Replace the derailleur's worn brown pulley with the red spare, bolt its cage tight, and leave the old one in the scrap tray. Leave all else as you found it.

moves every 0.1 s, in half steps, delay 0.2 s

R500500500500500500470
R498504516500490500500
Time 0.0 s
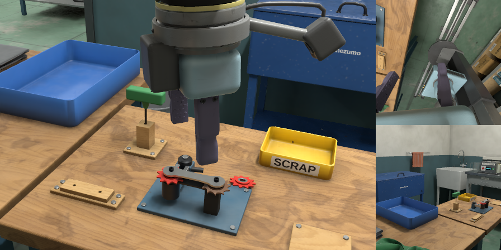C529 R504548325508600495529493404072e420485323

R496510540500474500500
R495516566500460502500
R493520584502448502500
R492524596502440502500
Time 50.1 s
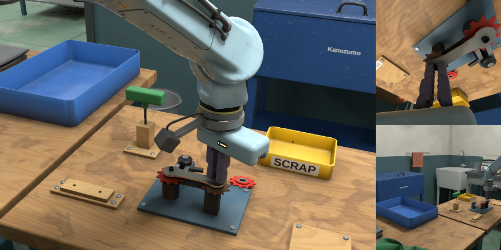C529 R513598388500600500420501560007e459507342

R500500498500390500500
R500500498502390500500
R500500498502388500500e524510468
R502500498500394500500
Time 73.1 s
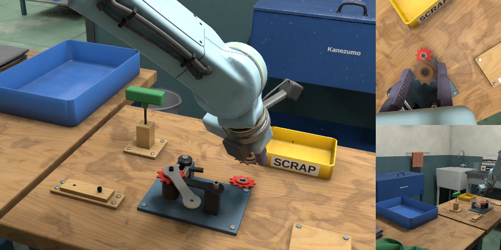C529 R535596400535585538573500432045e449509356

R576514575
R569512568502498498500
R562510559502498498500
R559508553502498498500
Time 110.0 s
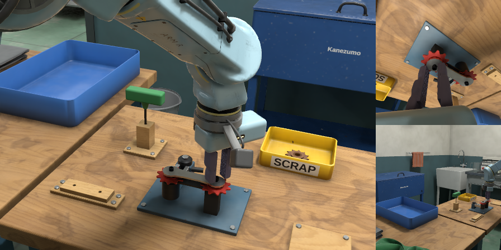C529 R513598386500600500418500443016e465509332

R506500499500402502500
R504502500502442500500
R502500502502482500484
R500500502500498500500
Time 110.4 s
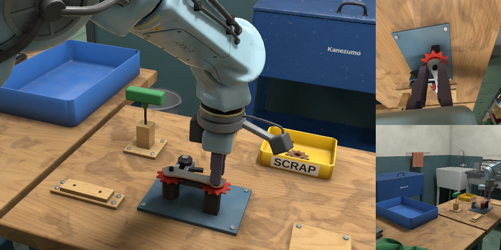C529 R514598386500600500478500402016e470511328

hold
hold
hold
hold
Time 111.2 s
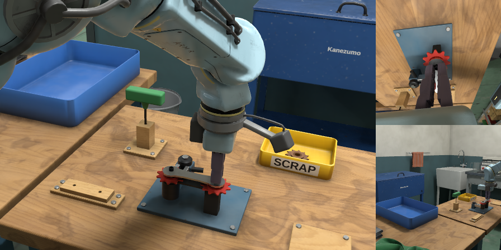C529 R514598386500600500473500404006e470511327

R496502502498608502500
R498502502500608500500
R498502502500606500500
R498502504498610500500
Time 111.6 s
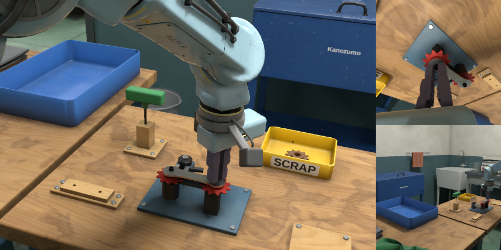C529 R513598387500600500413500450006e466510331

R498502504498610500500
R500502504500610500500
R500502504500612502500e485498525
R502502504500614502500
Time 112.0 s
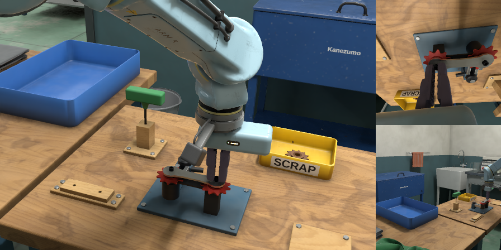C529 R513598387501600500405501531006e462508337

R502502504500610500500
R502502502500610500500
R502502502500610502500
R504502502500614502500
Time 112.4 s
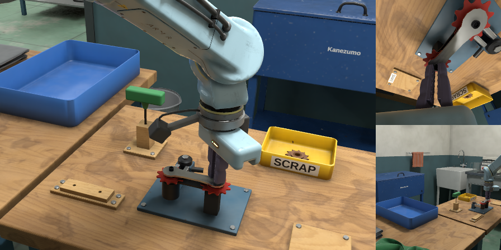C529 R514598388501600500461500592006e458507343

R504502500500614500500
R504502500500616500500
R502502500500614500500e485506525
R502502498500618500500
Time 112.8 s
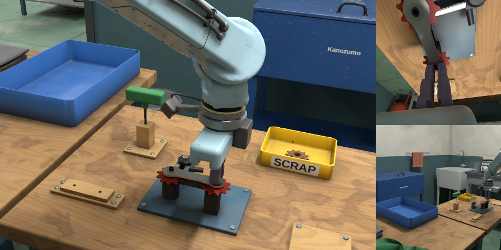C529 R514598388500600500545500589006e453508350

R502502498500618500500
R502502498500616500500
R500502496500616500500
R500502496500618500500
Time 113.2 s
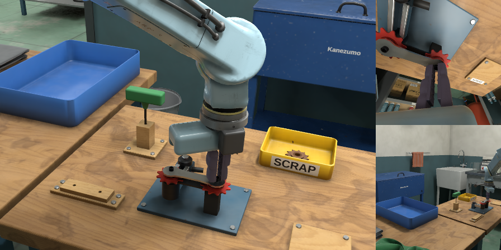C529 R515598387500600500598500521006e449510356

R498502496500616500500
R498502498500608500500
R498500498500564500500
hold
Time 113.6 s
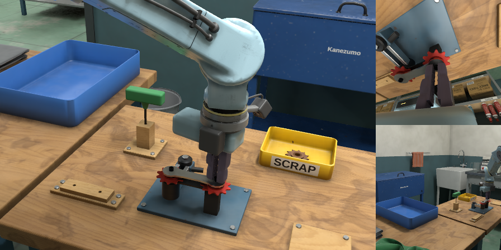C529 R515598387500600500578500437006e444512364

R500500500500502500500
hold
R500500500500500500510
R500500498
R502500498500488500500
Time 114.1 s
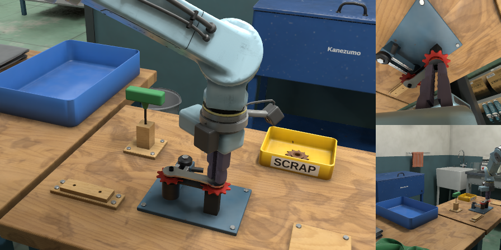C529 R515598386500600500565500424006e443514366

R504500500500444500500
R504500502500404500500
R504500504500386500500
R501500506500384500500e526486461
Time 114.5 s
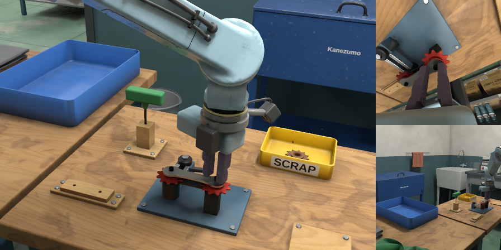C529 R515598386500600500578500437016e444513365

R501500506500382500500
R500500504500384500500
R497500506500382500500
R495500506500384500500
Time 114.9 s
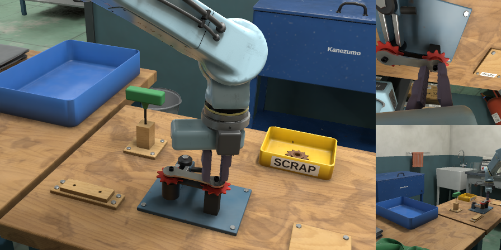C529 R516598387500600500598500520016e449510357

R496500504500382500500
R496500502500384500500
R494500501500384500500
R494500501500386500500
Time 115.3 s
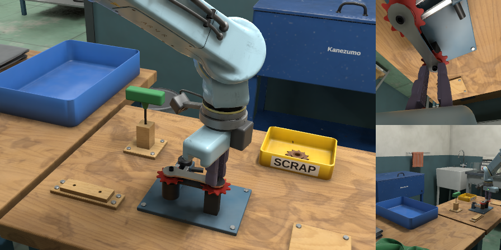C529 R515598388500600500544500590016e454509350

R494500499500386500500
R494500495500386500500
R494500495500390500500
R496500496500390500500
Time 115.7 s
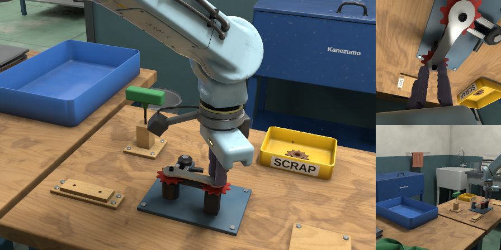C529 R514598389500600500459500591016e457508344

R498502496500388500500e524504468
R499502494500390500500
R501500494500392500500
R501500494500392500500
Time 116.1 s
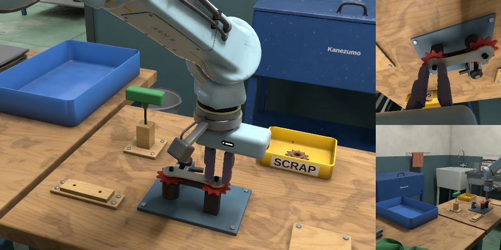C529 R513598388500600500404500529016e461508338

R503500494500394500500
R503500494500396500500
R502500496500394500500
R504500496500392500500
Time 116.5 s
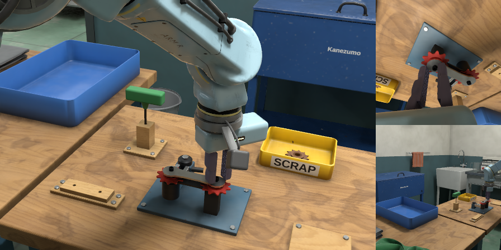C529 R513598386500600500414500449016e466509332

R504500498500408502500
R504500500500448502500
R502502502500484500484
R502500502
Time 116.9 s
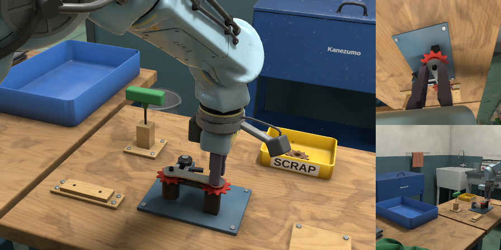C529 R514598386500600499474500404016e470511327

hold
hold
R500500500
hold
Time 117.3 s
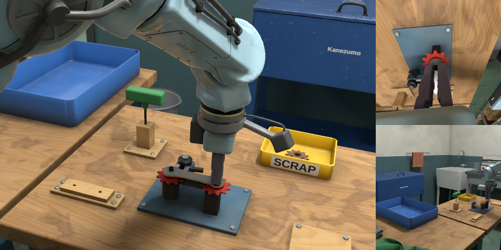C529 R514598386500600500481500402007e470512327

R500500500500514500500
R498500500500554500500e496496504
R496500500500590500500
R496500502500602500500
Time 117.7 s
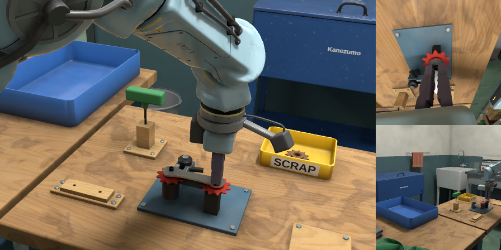C529 R514598386500600500477500403007e470512328

R496500502500608500500
R498500502500606500500
R498500504498606500500
R498500504498608500500
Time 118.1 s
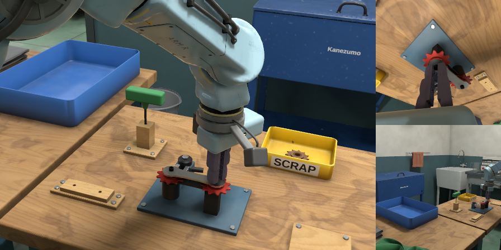C529 R513598387500600500417500444006e467510331

R500502504500610500500
R500502504500612500500
R500502504500614500500
R502500504500612500500
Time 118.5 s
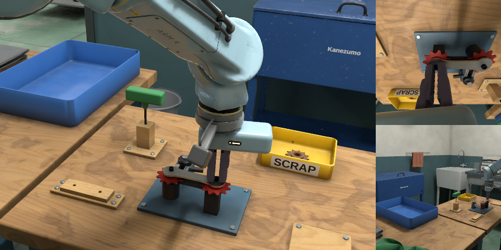C529 R513598387500600500403500522006e462508337

R502500504500612502500
R502500502500612502500e487504523
R504500502500610500500
R504500502500614500500
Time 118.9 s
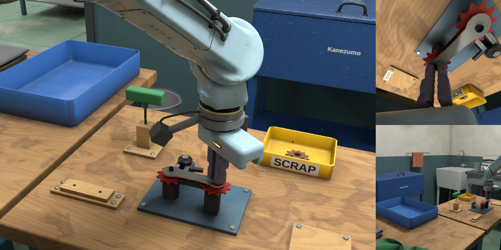C529 R514598388500600500454500589006e457508344

R504500500500612500500
R504500500500616500500
R502500498500616500500
R502500498500614500500
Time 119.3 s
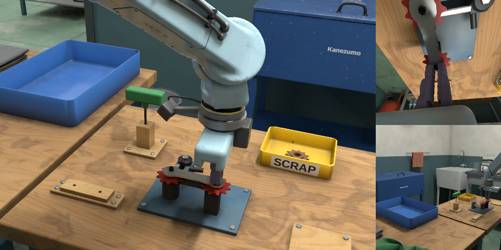C529 R514598388500600500537500593006e454508349

R502500498500618500500
R502500498500618500500
R500500496500616500500e483508528
R500500496500618500500
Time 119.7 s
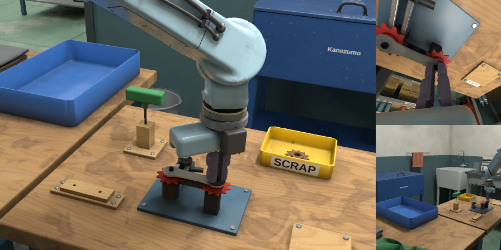C529 R515598387500600500596500529006e449510357

R498500496500618500500
R498500498500600500500
R498500498500558500500
hold
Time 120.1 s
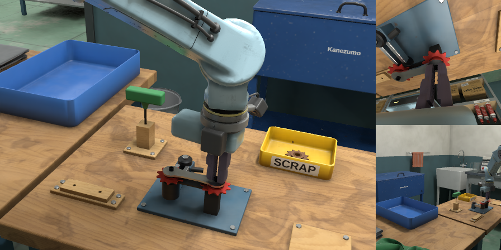C529 R515598387500600500583500444006e445512364

R500500500500502500500
hold
hold
R500500498500500500510
R502500498500492500500
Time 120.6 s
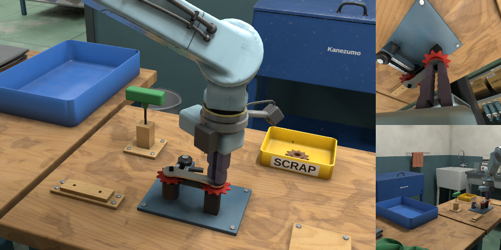C529 R515598386500600500565500424006e443513366

R504500500500450500500
R504500502500406500500
R504500502500384500500
R501500506500380500500
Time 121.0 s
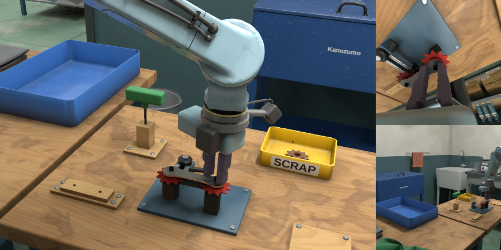C529 R515598386500600500576500435016e444513365

R499500506500382500500
R499500506500382500500
R499500506500384500500e524492464
R497500506500386500500
